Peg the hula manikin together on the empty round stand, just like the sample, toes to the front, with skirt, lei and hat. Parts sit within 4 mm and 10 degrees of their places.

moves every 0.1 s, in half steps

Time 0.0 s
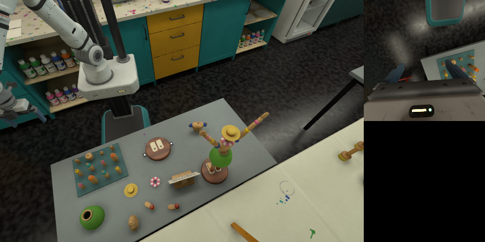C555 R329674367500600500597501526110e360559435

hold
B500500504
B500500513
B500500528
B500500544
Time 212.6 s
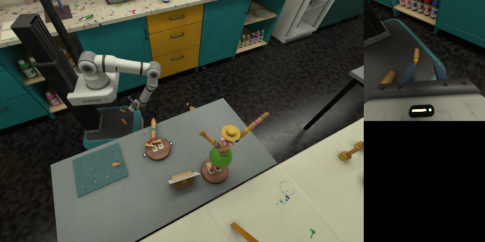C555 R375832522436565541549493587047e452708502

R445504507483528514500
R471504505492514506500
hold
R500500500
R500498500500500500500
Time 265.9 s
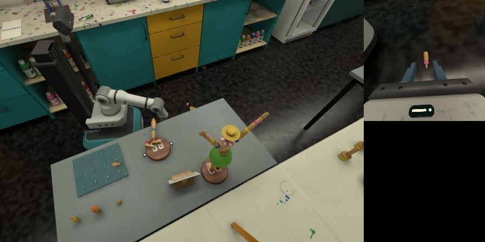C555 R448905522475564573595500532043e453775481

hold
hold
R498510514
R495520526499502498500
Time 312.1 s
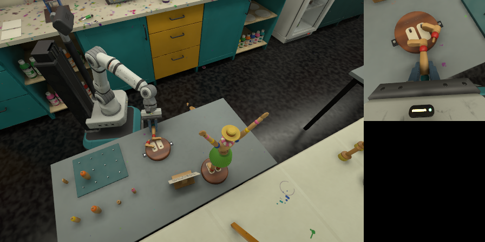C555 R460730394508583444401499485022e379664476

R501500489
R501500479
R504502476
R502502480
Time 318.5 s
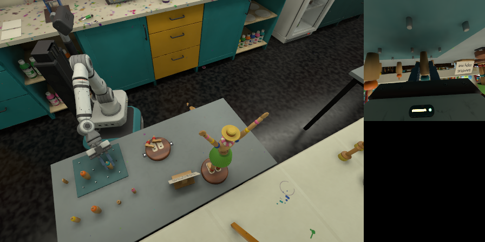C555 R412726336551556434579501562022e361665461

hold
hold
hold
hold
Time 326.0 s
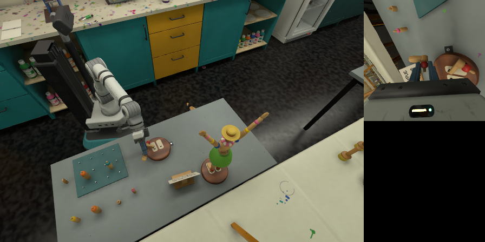C555 R456715350527575440493563577019e382670458

R492512461526542455500
R494514459526540455500
R495514461526540455500
R494516464527542453500
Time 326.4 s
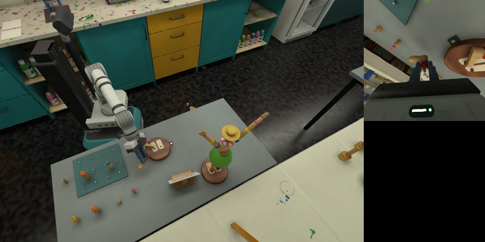C555 R455718342536576446537542583019e382673451

R494516464528540455500
R494516467528536458500
R497516470526534462500
R497516477521526468500
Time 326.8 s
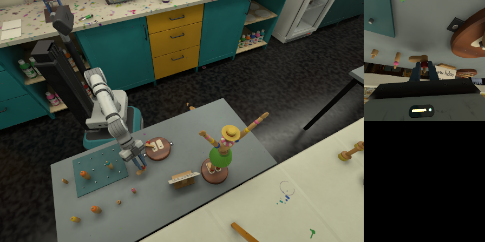C555 R454722335545574450567509574019e381676445

R498516484516518478500
R499510493507510489500
hold
R500500500500500500500
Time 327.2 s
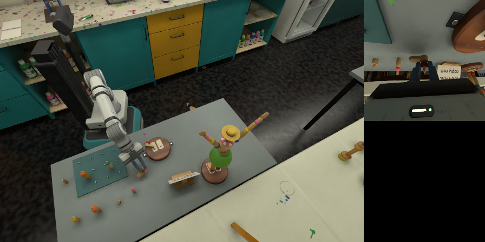C555 R454723333547573451572500570019e381677443

hold
R500502500
R501512502
R500524503
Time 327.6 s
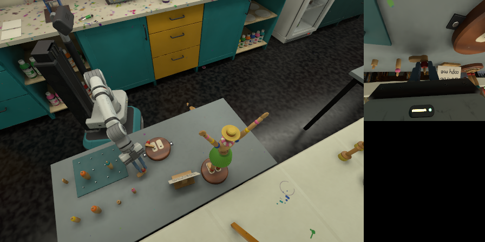C555 R454725333547573451572500570019e381677443

R498524501
R500520500
R500512500
R500508500
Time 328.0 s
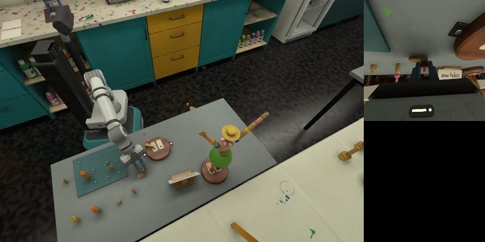C555 R454729333548573451572500570019e381677443

R500504500
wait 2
R500502500
hold
R500504500
hold
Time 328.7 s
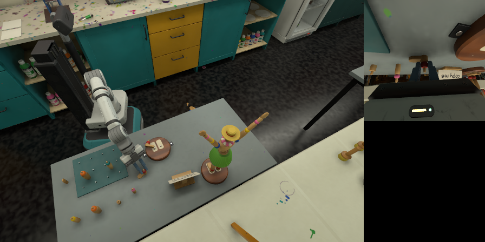C555 R454730333548573451572500570019e381677443

hold
R500500500500500500500
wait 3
R500500500500500500528
hold
hold
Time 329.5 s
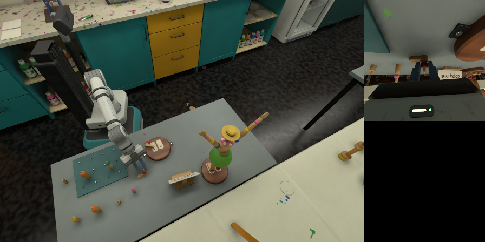C555 R454730333547573451572501570025e381677443

hold
hold
hold
hold
hold
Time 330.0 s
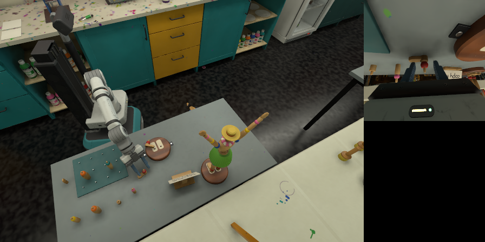C555 R454730333548573451572501570047e381677443

R487482513500500500490
R473462527
R464444541498496504500
R466444547494490512500
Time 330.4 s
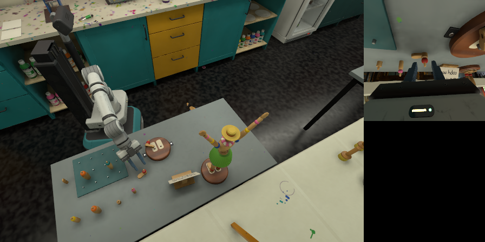C555 R449723339547573451571502571037e377672449

R476454547488480527500
R487472545482470542500
R495486542478464550500
R497488538477462551500
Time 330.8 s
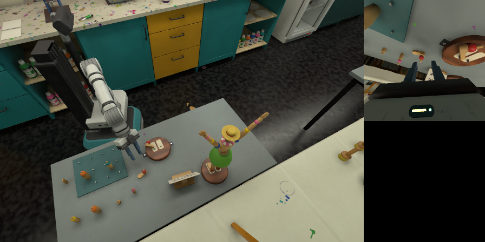C555 R445715349536578449551529581037e375668457

R499490534478460553500
R500490536478460553500
R500492536481460553500
R501494534482460555500
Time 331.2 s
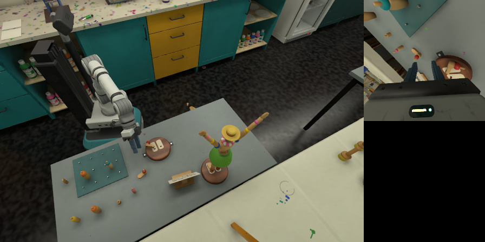C555 R445714356520581445509555583037e376667462

R503494536483458554500
R507494538485458552500
R508494537485460552500
R512498539486460554500
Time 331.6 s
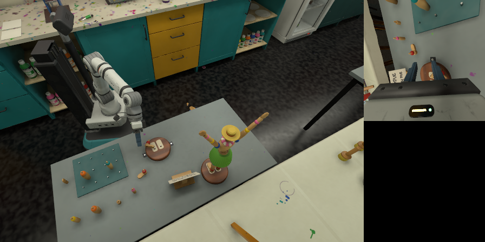C555 R446712364506579439460558571037e378666467

R512500541487458555500
R516502543490458556500
R520506545492460555500
R526510546492460555500
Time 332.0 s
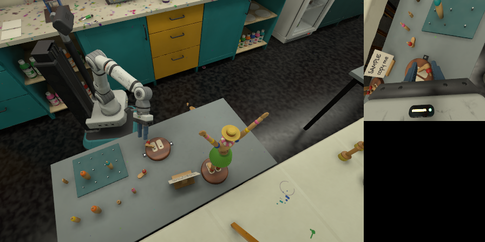C555 R450713373494573432421537548037e381666471

R527512547492462555500
R529516546494464551500
R524520537495472539500
R518520526497480528500
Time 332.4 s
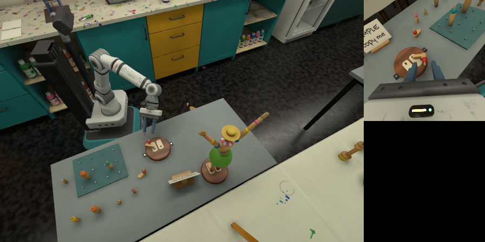C555 R456716383486566426403506524037e384666473

R510514513498490514500
hold
R500500500500500500500
hold
R500500497
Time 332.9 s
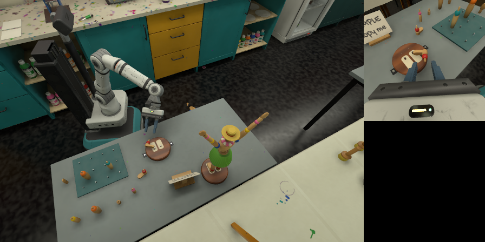C555 R457718385485564425402500519037e385667474

R496510485
R492520473
R491526469501502502500
R492524471
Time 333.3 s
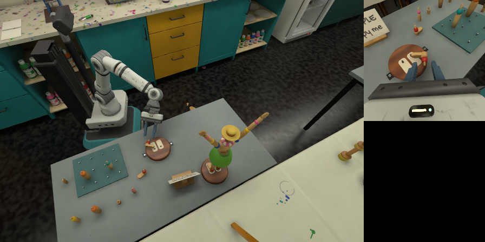C555 R455722379484564425402499520037e387668472

R495524474500500500500
R495522474
R496518475
R495514481
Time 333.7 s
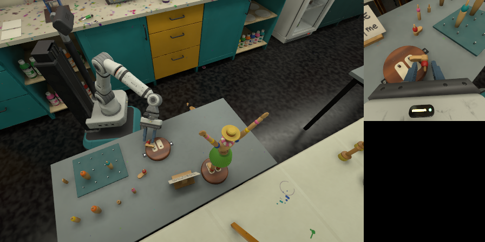C555 R454727374484564425402499520037e388669469

R497508490
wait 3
R500500500500500500463
hold
hold
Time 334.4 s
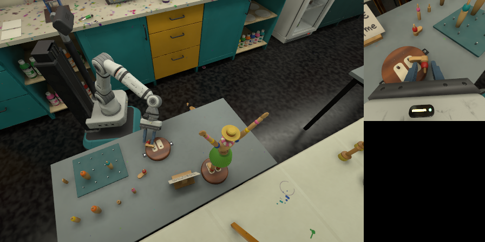C555 R454727373485564425402500520031e389669468

hold
hold
hold
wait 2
R500480500
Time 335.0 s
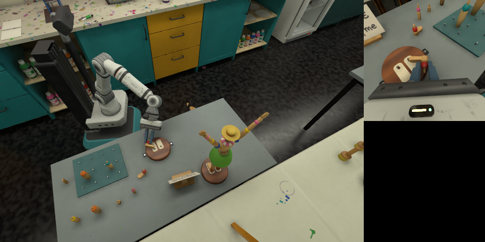C555 R454727373485564425402499520019e389669468

R500460500
R498462501502504493500
R496478501503508485500
R491488502504512479500
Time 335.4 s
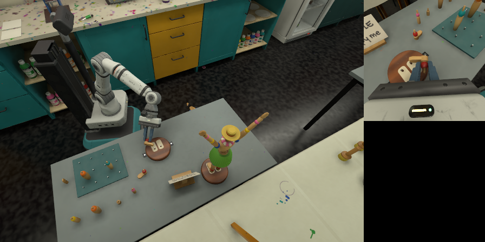C555 R454721373486566426403504523019e387668469

R488496501505514474500
R486504501504520464500
R483506501507528454500
R481504502509534450500
